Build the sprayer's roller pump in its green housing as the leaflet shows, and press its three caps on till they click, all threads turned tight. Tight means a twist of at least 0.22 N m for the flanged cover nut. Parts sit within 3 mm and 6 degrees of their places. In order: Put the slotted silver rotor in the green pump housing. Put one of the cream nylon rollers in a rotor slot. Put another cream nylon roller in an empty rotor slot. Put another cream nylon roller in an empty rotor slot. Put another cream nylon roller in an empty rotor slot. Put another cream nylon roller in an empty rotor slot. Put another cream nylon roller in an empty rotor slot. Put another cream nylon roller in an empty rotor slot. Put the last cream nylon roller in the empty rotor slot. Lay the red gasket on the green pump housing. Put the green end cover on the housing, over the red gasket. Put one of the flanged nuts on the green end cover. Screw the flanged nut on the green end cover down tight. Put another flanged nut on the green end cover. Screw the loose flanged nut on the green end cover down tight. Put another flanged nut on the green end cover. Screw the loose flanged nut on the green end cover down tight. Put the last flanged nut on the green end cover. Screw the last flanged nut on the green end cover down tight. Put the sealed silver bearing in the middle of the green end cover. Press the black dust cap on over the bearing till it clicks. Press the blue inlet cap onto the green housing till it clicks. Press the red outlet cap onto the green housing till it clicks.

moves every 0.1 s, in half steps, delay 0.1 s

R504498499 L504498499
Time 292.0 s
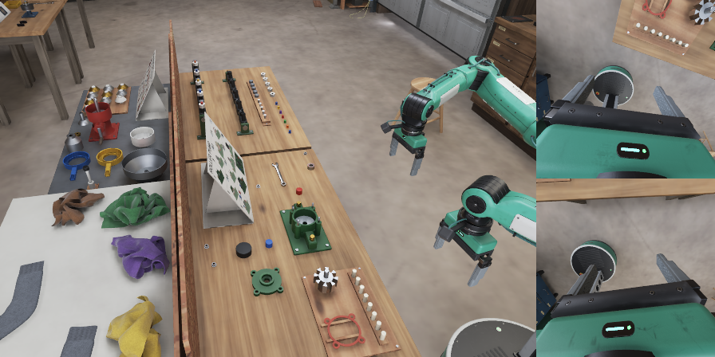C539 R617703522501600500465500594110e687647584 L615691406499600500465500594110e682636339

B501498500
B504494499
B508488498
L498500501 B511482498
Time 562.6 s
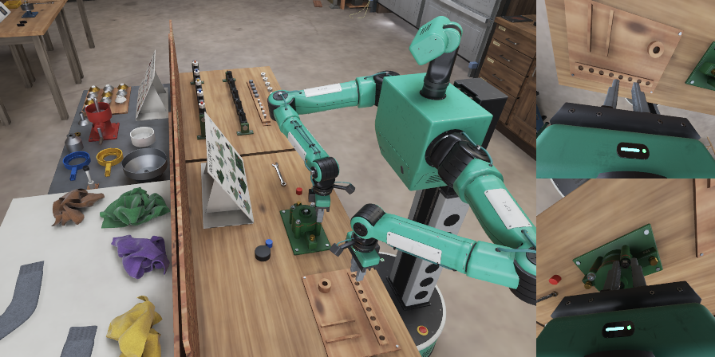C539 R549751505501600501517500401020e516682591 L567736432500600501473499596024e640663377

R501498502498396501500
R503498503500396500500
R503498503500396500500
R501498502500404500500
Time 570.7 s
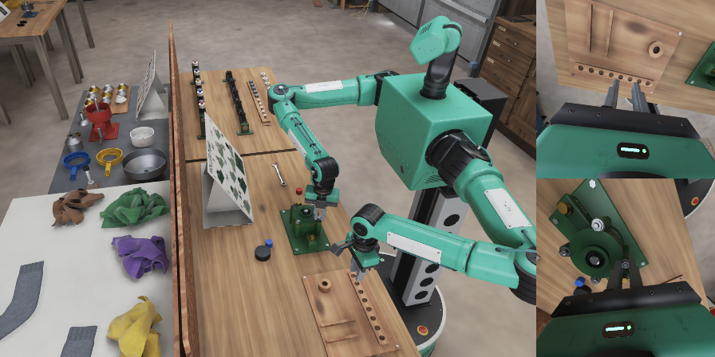C539 R549751505501600501598500481012e516677589 L567736432500600501473499596024e640663377

R501498502497508500500
R501500502497544500500
R503500503500584500500
R503500503500602500500e502512499
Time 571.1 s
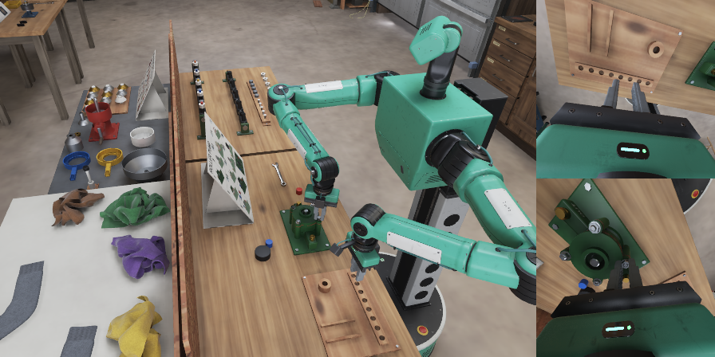C539 R549751505501600500591500459012e516679590 L567736432500600501473499596024e640663377

R503500503500604500500
R504500502500604500500
R504500502500604500500
R504500502500604500500
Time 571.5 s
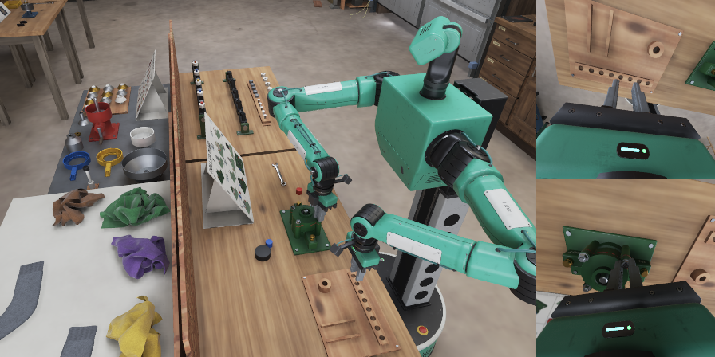C539 R549751505500600500533500406012e516682591 L567736432500600501473499596024e640663377

R503500500500604500500e501514502
R503500500499604498500
R503500500499604498500
R503500500500604500500
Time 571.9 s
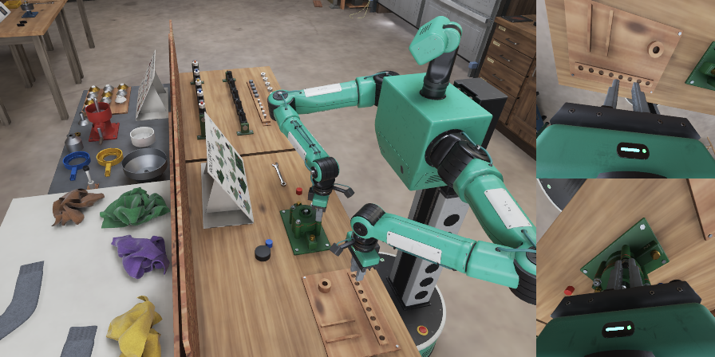C539 R549751506500600501455501411012e516686591 L567736432500600501473499596024e640663377

R503500500500604500500
R503500500500604500500
R503500500500606500500e502520506
R503500500497604500500
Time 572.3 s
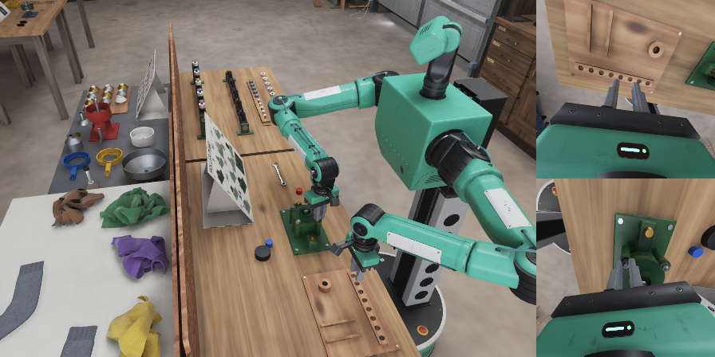C539 R549751506500600501404501470012e517691592 L567736432500600501473499596024e640663377

R503500500498604501500
R501500502500604500500
R501500502499604498500
R501500502498604501500e507524502
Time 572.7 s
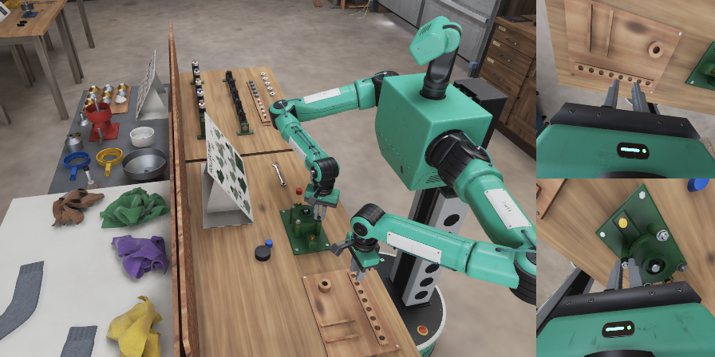C539 R549751506501600501412500548012e519697593 L567736432500600501473499596024e640663377

R501500502498604501500
R501500502500604500500
R501500502500604500500
R501500502498604501500e511530501
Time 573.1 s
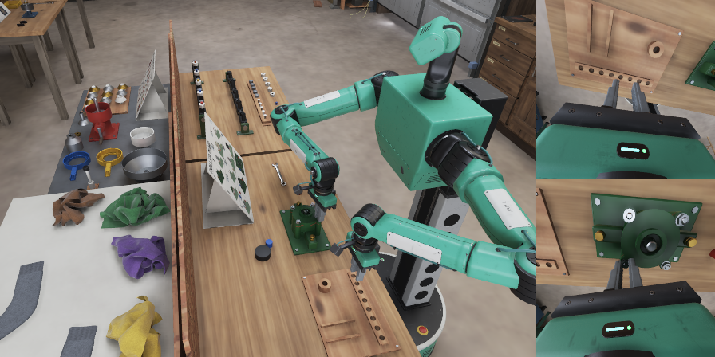C539 R549751505501600501474499597012e521703593 L567736432500600501473499596024e640663377

R501500502498606501500
R501500502500604500500
R500500503500596500500e511530501
R500500503498560501500
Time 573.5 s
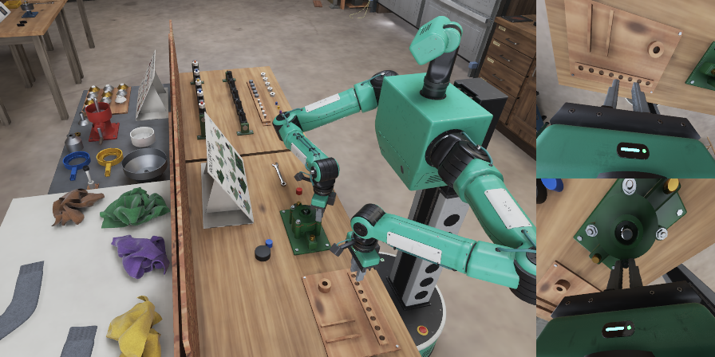C539 R549751505501600501551499586012e523710593 L567736432500600501473499596024e640663377

R500500503498520501500
hold
hold
R500500503500500500510
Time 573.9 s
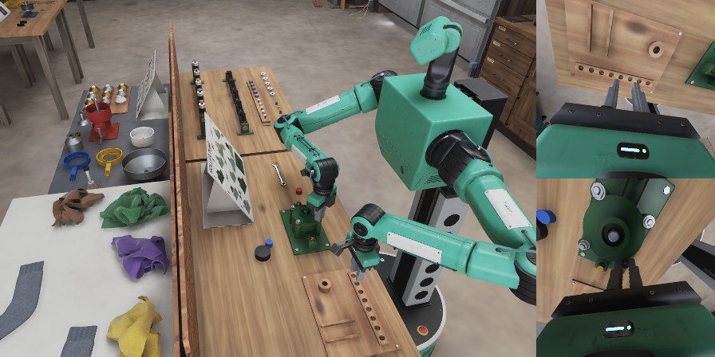C539 R549751505501600501565499576012e524711593 L567736432500600501473499596024e640663377

R500500503500500500508
hold
hold
R504498502498476501500
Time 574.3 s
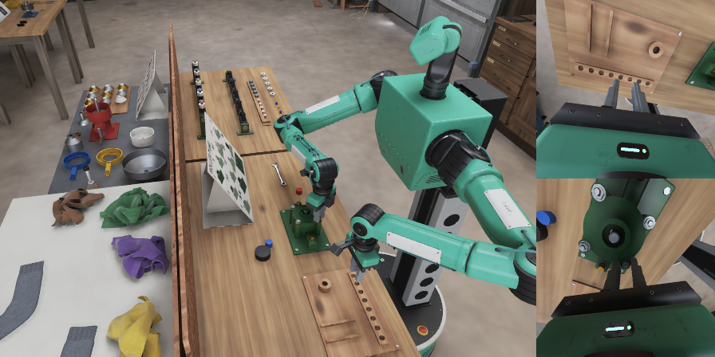C539 R549751505501600501565499576020e524711593 L567736432500600501473499596024e640663377

R504498502498432501500
R501496502500404500500
R500498503500396500500e486462499
R501498502500396500500
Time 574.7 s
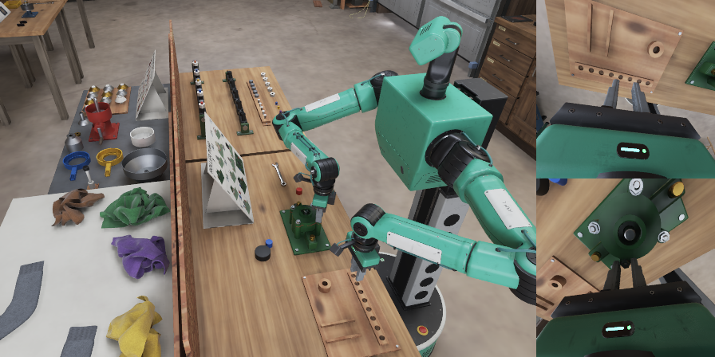C539 R549751505500600500507500600020e521705593 L567736432500600501473499596024e640663377

R503498503500396500500
R501498502500396500500
R501498502500396500500
R503498503500396500500
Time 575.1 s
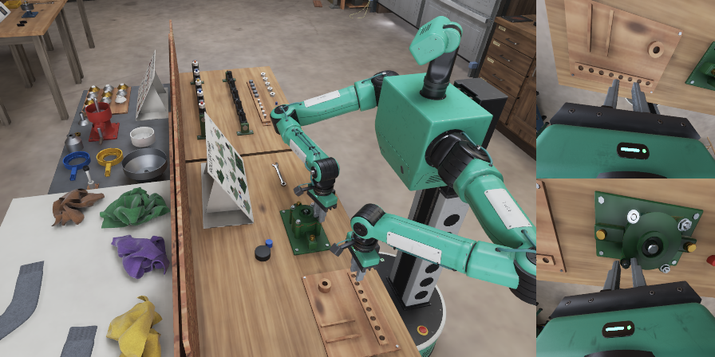C539 R549751505500600500433500574020e519699593 L567736432500600501473499596024e640663377

R503498503500396500500e490466498
R501498502502396499500
R501498502500396500500
R501498502500396500500
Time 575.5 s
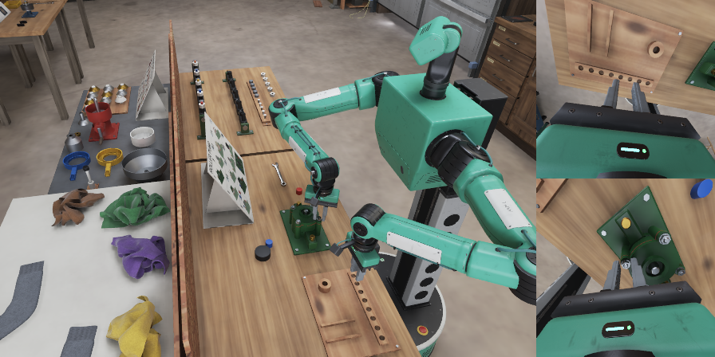C539 R549751505501600500400501503020e518692592 L567736432500600501473499596024e640663377

R500498503500396500500
R501498502500396500500
R503498503500396500500
R503498503500396500500e496474495
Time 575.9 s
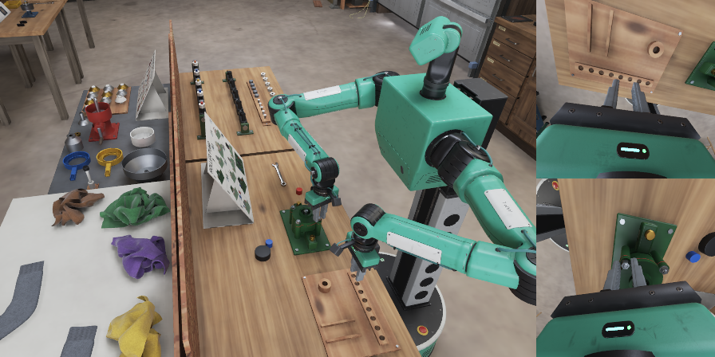C539 R550751505501600501436501423020e517688592 L567736432500600501473499596024e640663377

R501498502500396500500
R501498502500396500500
R503500503499396498500
R501498502499396498500
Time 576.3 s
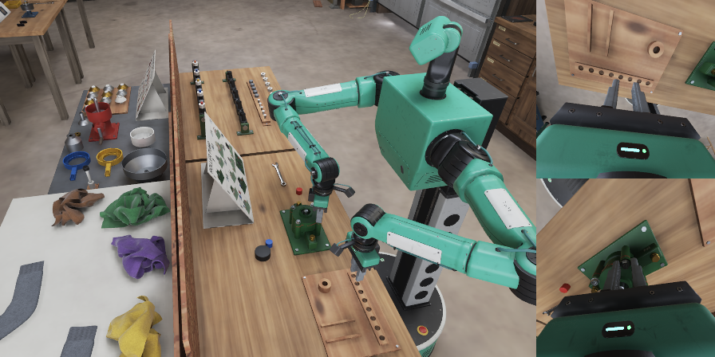C539 R549751505501600501501501400020e516683591 L567736432500600501473499596024e640663377

R501498502500396500500
R501498502498396501500e498476494
R501498502498396501500
R503498503500396500500
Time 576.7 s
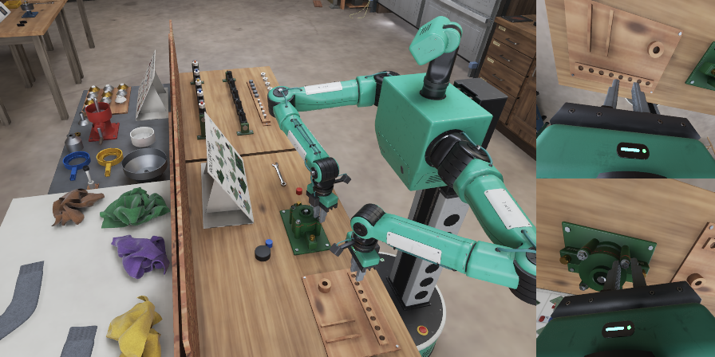C539 R549751505500600500573500431020e516679590 L567736432500600501473499596024e640663377

R503498503500396500500
R501498502500420500500
R501498502500462500500
hold
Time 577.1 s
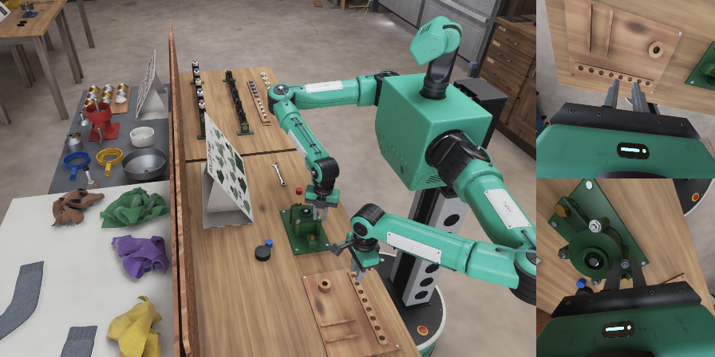C539 R549751505500600501598500481020e516677589 L567736432500600501473499596024e640663377

hold
R501498504500500500480
hold
hold
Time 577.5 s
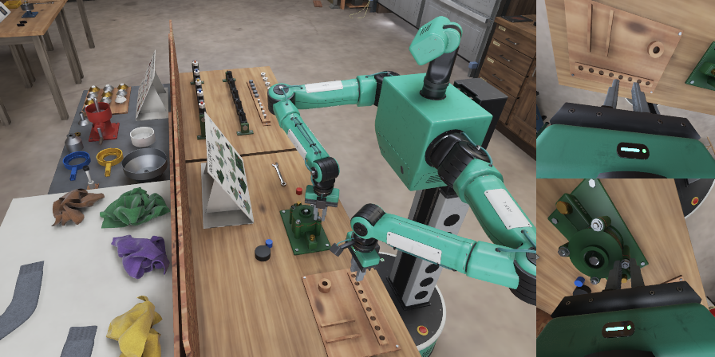C539 R549751505500600501598500482012e516677589 L567736432500600501473499596024e640663377

hold
R503498503500508500500
R503498503500546500500
R503498503500584500500
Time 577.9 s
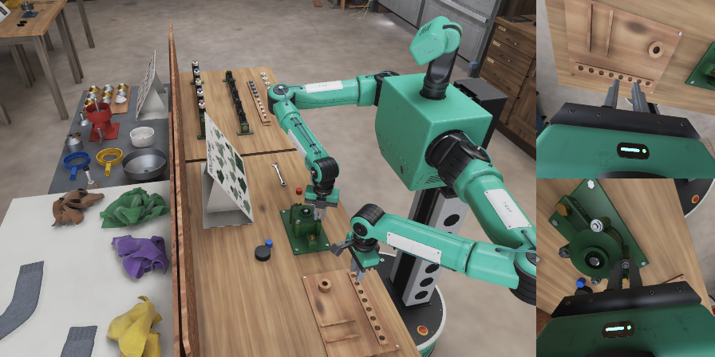C539 R549751505500600501594500467012e516677590 L567736432500600501473499596024e640663377

R503498503500600500500e501514502
R503498503500604500500
R504498502498606501500
R504498502498606501500e501516504
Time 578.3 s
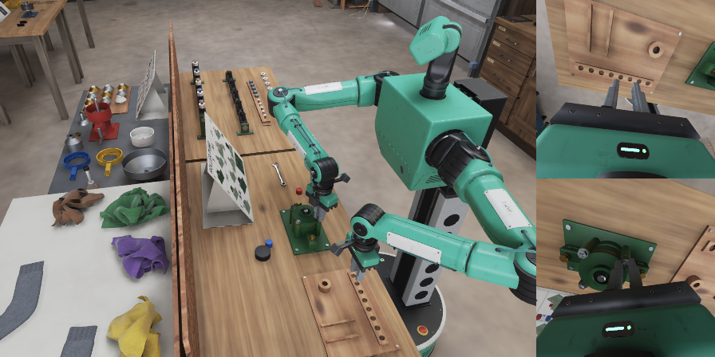C539 R549751505500600500542500409012e516681591 L567736432500600501473499596024e640663377

R504498502500604500500
R503498500500602500500
R503498500500604500500
R503498500499604498500e503518503
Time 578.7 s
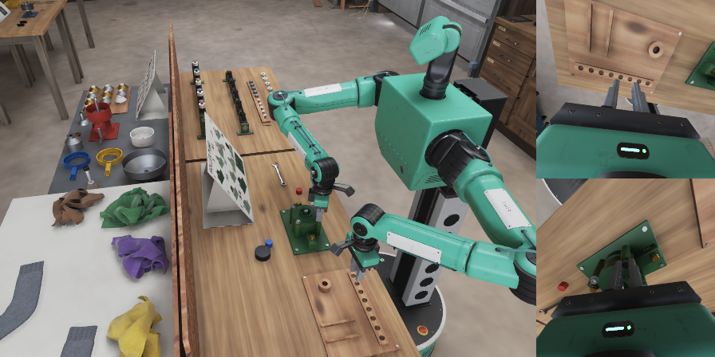C539 R549751506500600501455501411012e516685591 L567736432500600501473499596024e640663377

R503498500499604498500
R503498500500604500500
R503498500500604500500
R503498500498604501500
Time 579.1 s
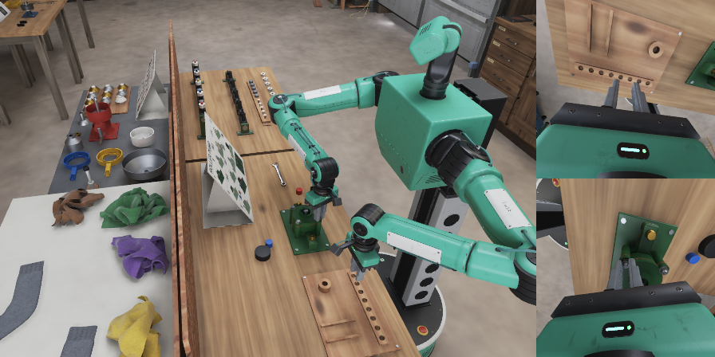C539 R549751506501600501405501470012e517690592 L567736432500600501473499596024e640663377

R503498500498604501500e504522505
R503498500497604500500
R503498500497604500500
R501498502500604500500e507526502
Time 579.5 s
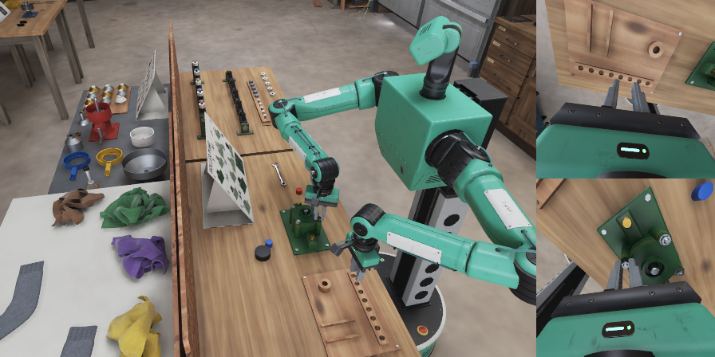C539 R549751506501600501408500539012e518695593 L567736432500600501473499596024e640663377

R501498502500604500500
R501498502498606501500
R501498502498606501500e508526501
R501500502500604500500
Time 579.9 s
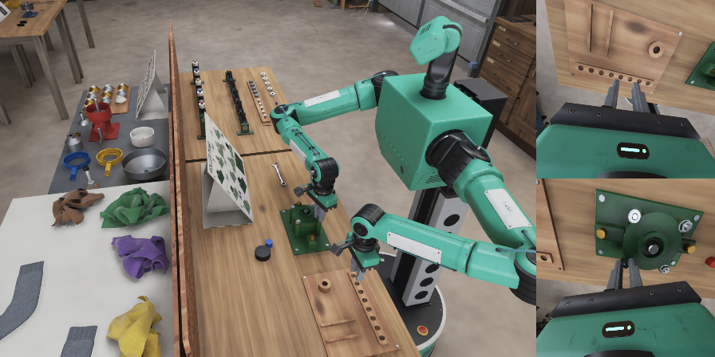C539 R549751505501600501465500594012e520701593 L567736432500600501473499596024e640663377

R501500502500604500500
R501500502500604500500
R501500502500604500500e511528501
R500500503500596500500
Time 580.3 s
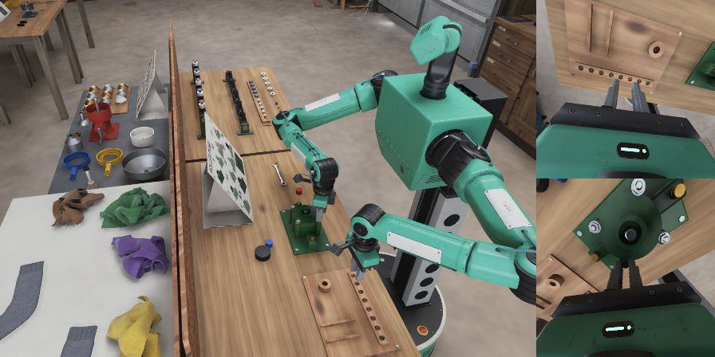C539 R550751505501600501543499590012e523708593 L567736432500600501473499596024e640663377

R500500503500560500500
hold
hold
hold
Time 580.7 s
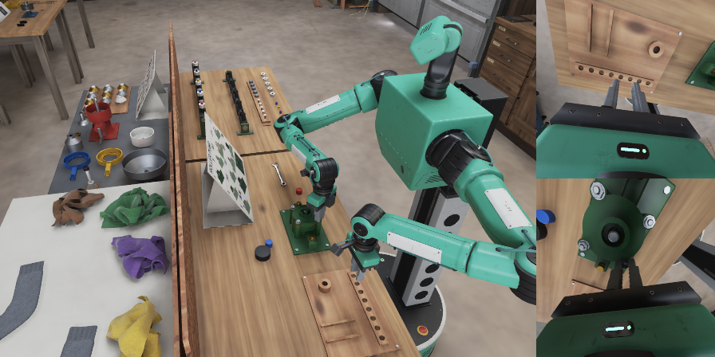C539 R549751505501600500565499576012e524711593 L567736432500600501473499596024e640663377

R500498503500500500510
R500498503500500500508
hold
hold
R504498502498476501500
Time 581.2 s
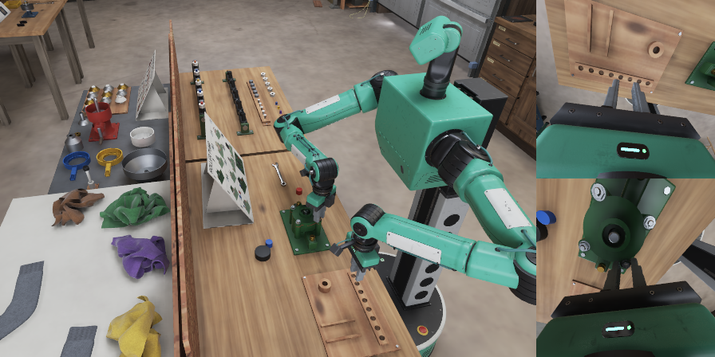C539 R549751505501600501565499576020e524710593 L567736432500600501473499596024e640663377

R504498502498432501500
R503500503500404500500
R501498502500398500500
R500498503500396500500e486464499
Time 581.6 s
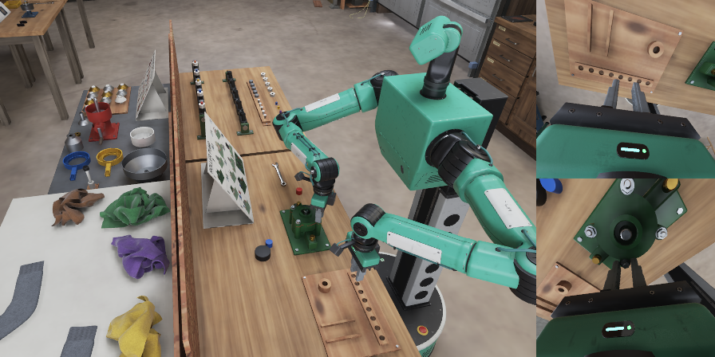C539 R550752505501600500517500599020e522705593 L567736432500600501473499596024e640663377

R501498502500396500500
R501498502500396500500
R503498503500396500500
R503498503500396500500e490468498
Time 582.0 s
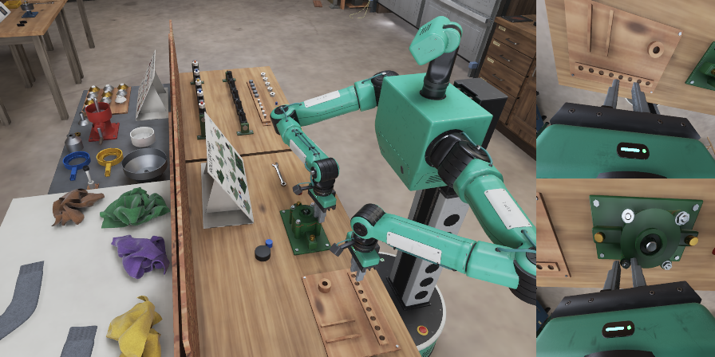C539 R549751505500600500441500581020e519699593 L567736432500600501473499596024e640663377

R501498502500396500500
R501498502500396500500
R501498502500396500500
R501498502500396500500
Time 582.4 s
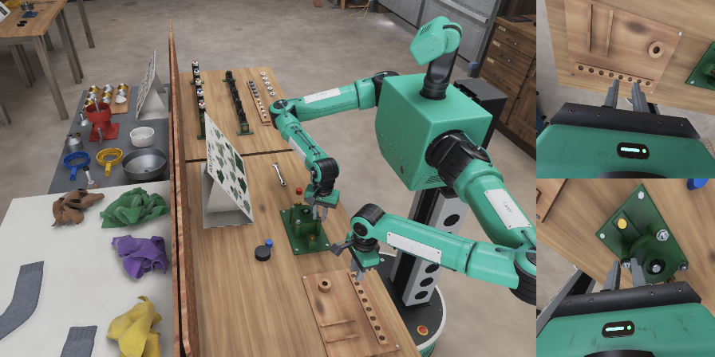C539 R549751505500600500400500503020e518692592 L567736432500600501473499596024e640663377

R501498502500396500500
R503498503500396500500e495472497
R503498503500396500500
R503498503500396500500
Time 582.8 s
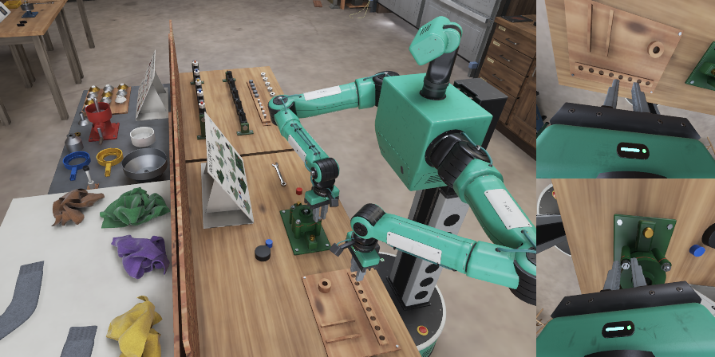C539 R549751505500600500422501438020e517687591 L567736432500600501473499596024e640663377

R501498502500396500500
R501498502500396500500
R501498502500396500500
R501498502500396500500e498478494
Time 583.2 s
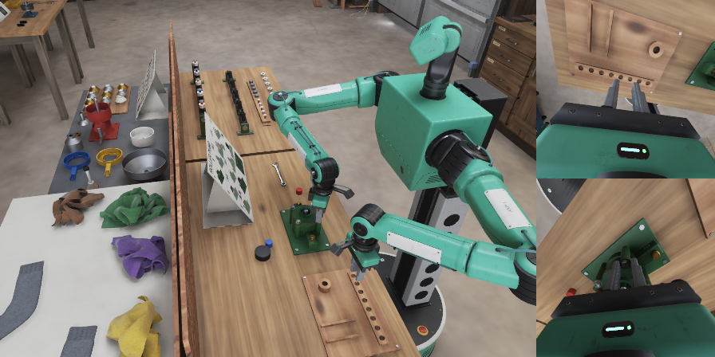C539 R549751505500600501491501400020e516683591 L567736432500600501473499596024e640663377

R501498502499394498500
R501498502499396498500
R501498504498396501500
R503498503498396501500
